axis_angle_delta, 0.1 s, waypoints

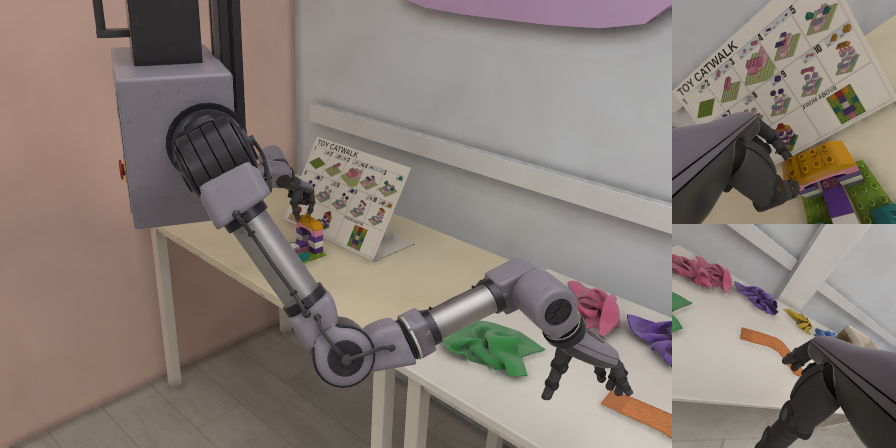R 592 -425 195, 0 0 -100, 100 0 0, 96, tips 15 -12 123, 26 105 124, 5 106 125, -16 106 122, -40 102 103. L 420 660 88, 1 0 -100, -85 -53 0, 14, tips 15 -25 124, 22 -64 125, 5 -45 63, -12 -43 56, -28 -40 51. Base. Camera -97 -1171 910, 29 86 -41, 95 -32 1

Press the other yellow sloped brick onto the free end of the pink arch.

right position: -0.1 0.0 0.0; thumb: 0.0 0.0 0.0
left position: 0.0 0.0 -0.2; gripper: 0.1; thumb: 0.8 -3.6 -1.5; index: -0.3 3.4 -1.8; ring: 0.0 0.0 0.0; little: 0.0 0.0 0.0
base: 0.0 0.0 0.0
